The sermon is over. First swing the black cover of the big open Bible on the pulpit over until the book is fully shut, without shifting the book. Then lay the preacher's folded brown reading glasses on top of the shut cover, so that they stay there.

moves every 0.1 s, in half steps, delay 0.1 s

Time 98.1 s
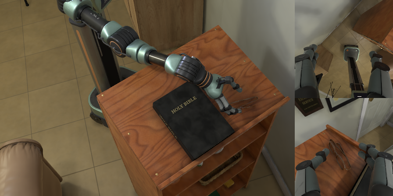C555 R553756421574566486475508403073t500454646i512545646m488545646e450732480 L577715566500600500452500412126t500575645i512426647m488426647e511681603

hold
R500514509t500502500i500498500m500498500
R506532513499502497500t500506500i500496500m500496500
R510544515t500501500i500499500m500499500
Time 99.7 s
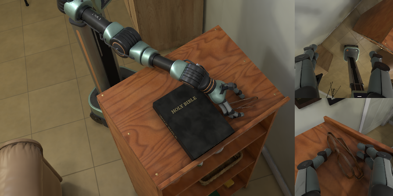C555 R558771424575565486475508404063t500459646i512540646m488540646e451737483 L577715566500600500452500412126t500575645i512426647m488426647e510681603

Rt500505500i500495500m500495500
Rt500505500i500495500m500495500
Rt500505500i500495500m500495500
Rt500505500i500495500m500495500
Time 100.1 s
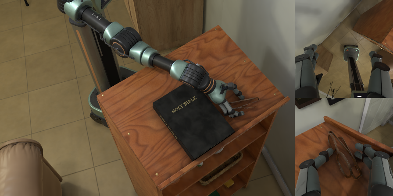C555 R558771424575565486475508404053t500465646i512535646m488535646e451737483 L577715566500600500452500412126t500575645i512426647m488426647e510681603

Rt500505500i500495500m500495500
Rt500505500i500495500m500495500
Rt500505500i500495500m500495500
Rt500501500i500499500m500499500
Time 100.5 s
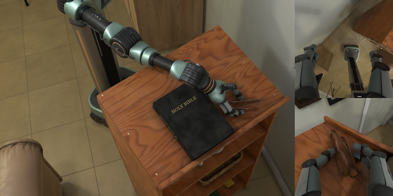C555 R558771424575565486475508404044t500469646i512530647m488530647e451737483 L577715566500600500452500412126t500575645i512426647m488426647e510681603

Rt500504499i500498500m500498500
Rt500508498i500496499m500495499
hold
Ri500494499m500494499
hold
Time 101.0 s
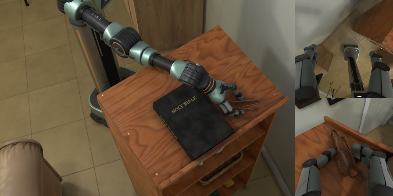C555 R558771424575565486475508404042t500471646i512529647m488530647e451737483 L577715566500600500452500412126t500575645i512426647m488426647e510681603

hold
Rt500507498
hold
R494496506
R493488508
R492478509
R491470511
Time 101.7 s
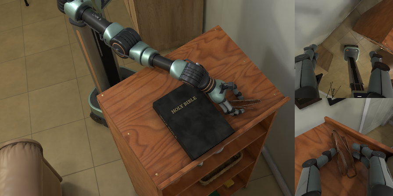C555 R557770425575565486475508404040t500471645i512528647m488529647e451738483 L577715566500600500452500412126t500575645i512426647m488426647e510681603

R489468512
R488464514t500506499m500494499
R485460514
R482458515
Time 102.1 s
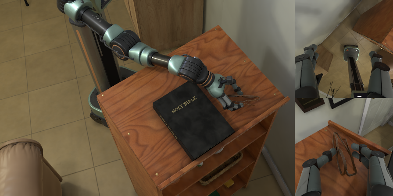C555 R556763427575565485474508404037t500473645i512526646m488529647e450741483 L577715566500600500452500412126t500575645i512426647m488426647e510681603

R479452516
R476454514t500506499m500493499
R474460509
R481474505
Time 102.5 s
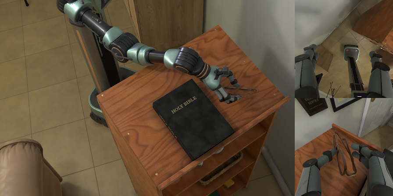C555 R552754429575565485474508404037t500473645i512526646m488528647e449744483 L577715566500600500452500412126t500575645i512426647m488426647e511681603

hold
hold
hold
R499498502
hold
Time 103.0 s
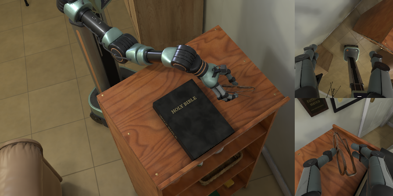C555 R550752429575565486475508404037t500473645i512526646m488528647e448745483 L577715566500600500452500412126t500575645i512426647m488426647e511681603

R488496498
R472494489501498498500
R452496475502494497500
R437494465502490497500
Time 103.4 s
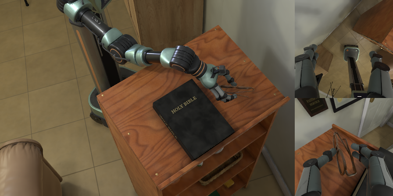C555 R548752428575565486475508404037t500473645i512525646m488528647e446746482 L577715566500600500452500412126t500575645i512426647m488426647e511681603

R427492459503490495500
R420492455503488495500
R419494456503486495500
R421494457504486493500
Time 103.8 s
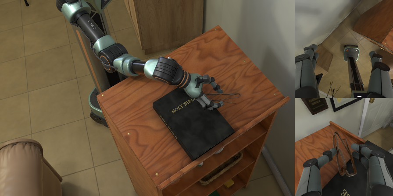C555 R534751420578563493482511402037t500473645i512525646m488528647e436749473 L577715566500600500452500412126t500575645i512426647m488426647e511681603

R422498458505484491500i500497499m500492498
R422502458505482491500
R435506468504484493500
R448514478
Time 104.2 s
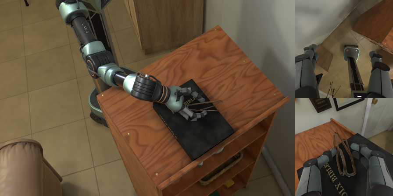C555 R518751411581558504494514401036t500473645i512525646m488528646e423748465 L577715566500600500452500412126t500575645i512426647m488426647e511681603

R468518491
R486516501
R495508504
hold
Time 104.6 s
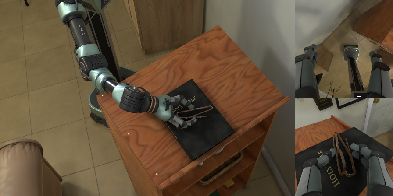C555 R511755407582557507498515401036t500473645i512525646m488528646e418748463 L577715566500600500452500412126t500575645i512426647m488426647e511681603

R498498503
hold
hold
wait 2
R502496504t500507498i500499500
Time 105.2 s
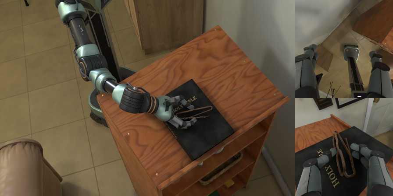C555 R511755407582557507498515401036t500473645i512524646m488528646e417749463 L577715566500600500452500412126t500575645i512426647m488426647e511681603

hold
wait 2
Rt500503499i500499500m500496499
Rt500499500i500499500m500499500
R498498503t500499500i500502500m500501500
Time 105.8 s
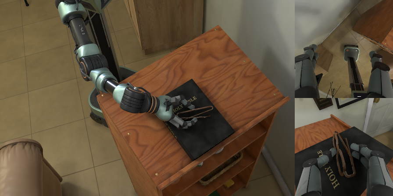C555 R511755407582557507498515401037t500472645i512525646m488528646e418748463 L577715566500600500452500412126t500575645i512426647m488426647e511681603

Rt500498500i500503500m500503500
Rt500497500i500505500m500504500
Rt500492500i500509500m500508500
Rt500487500i500514501m500512500
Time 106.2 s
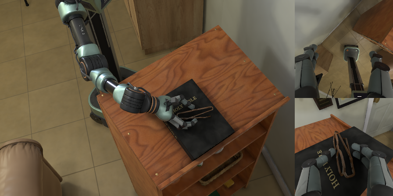C555 R511755407582557507498515401043t500469645i512528646m488531647e418748463 L577715566500600500452500412126t500575645i512426647m488426647e511681603

Rm500509500
hold
hold
hold
hold
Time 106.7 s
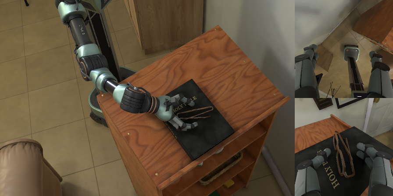C555 R511755407582557507498515401066t500457645i512541647m488541647e418748463 L577715566500600500452500412126t500575645i512426647m488426647e511681603

R495488502t500492500i500509500m500508500
R490474497t500485500i500516500m500515500
R484460496m500514500
R479450497
R472442505
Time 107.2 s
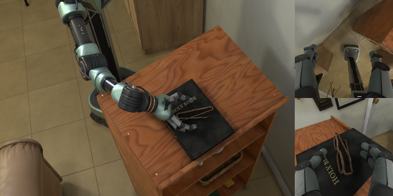C555 R509751406582557507498515401091t500445646i512553647m488553647e418746462 L577715566500600500452500412126t500575645i512426647m488426647e511681603

R465438513
R457432519
R452432528
R453438533
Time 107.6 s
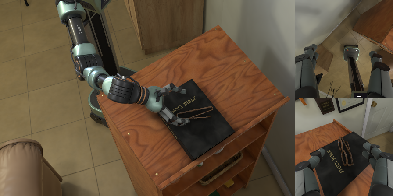C555 R503739407582557507498515401096t500443646i512556647m488556647e413744460 L577715566500600500452500412126t500575645i512426647m488426647e511681603

R461450533
R475468525
R488486514
hold
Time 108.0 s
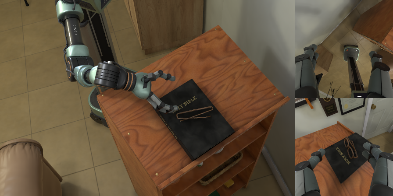C555 R495729413582557507498515401096t500443645i512556647m488556647e406743458 L577715566500600500452500412126t500575645i512426647m488426647e511681603

hold
hold
hold
hold
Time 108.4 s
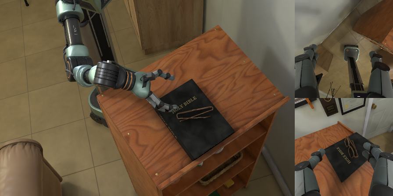C555 R495729413582557507498515401096t500443645i512556647m488556647e406743458 L577715566500600500452500412126t500575645i512426647m488426647e511681603

hold
hold
hold
hold
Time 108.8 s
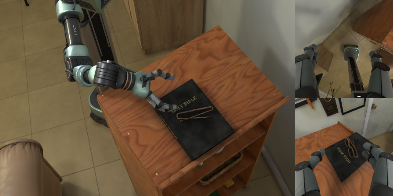C555 R494729413582557507498515401096t500443645i512556647m488556647e406743458 L577715566500600500452500412126t500575645i512426647m488426647e511681603

hold
hold
hold
hold
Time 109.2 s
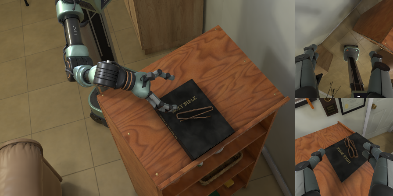C555 R494729413582557507498515401096t500443645i512556647m488556647e406743458 L577715566500600500452500412126t500575645i512426647m488426647e511681603

done
